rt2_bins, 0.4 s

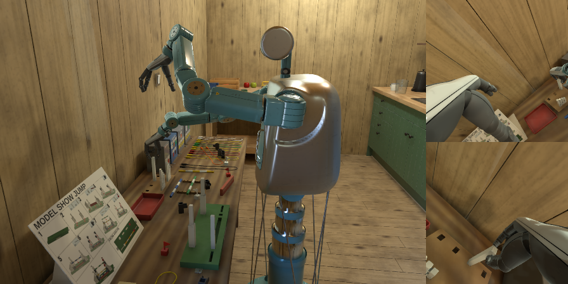R 680 -240 151, 0 0 -100, 100 0 0, 11, tips 15 28 124, 15 65 125, 7 43 74. L 541 40 547, 0 0 -100, -100 0 0, 96, tips 15 12 123, 21 -106 124, 4 -106 125. Base. Camera 149 1280 725, 13 -94 -30, -99 -14 -1

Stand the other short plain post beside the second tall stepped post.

0 128 128 118 128 128 128 223 128 125 128 128 131 129 128 128 128 128 128 128 128 128 128 0 128 128 128 128 128 128 128 128 128 128 128 128
